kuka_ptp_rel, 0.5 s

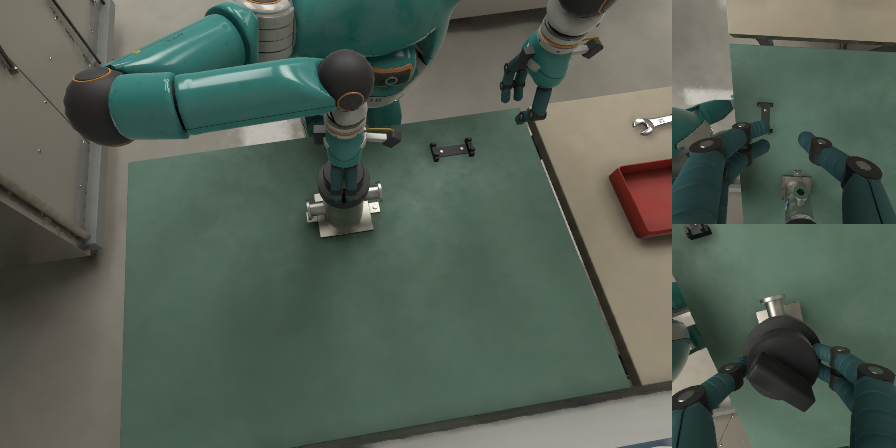R joints 125 86 -76 135 -64 90 -78, 342 -202 167, 1 0 -100, 90 -44 1, 63, tips 0 -43 145, 12 37 147, -12 38 146. L joints 143 69 -89 121 -56 86 63, 367 117 214, -1 -1 -100, 96 -27 0, 30, tips 0 24 145, 12 -23 146, -12 -23 147. Torso joints 415. Base. Camera 680 -364 833, -36 15 -92, 41 91 -1

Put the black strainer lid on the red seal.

R: PTP_REL {A1 4.54, A2 0.73, A3 -5.75, A4 0.23, A5 0.40, A6 -2.23, A7 58.50}
R: GRIP(48.3)
L: PTP_REL {A1 -0.10, A2 -0.06, A3 -0.05, A4 -0.07, A5 -0.05, A6 -0.04, A7 -0.05}
L: GRIP(30.0)
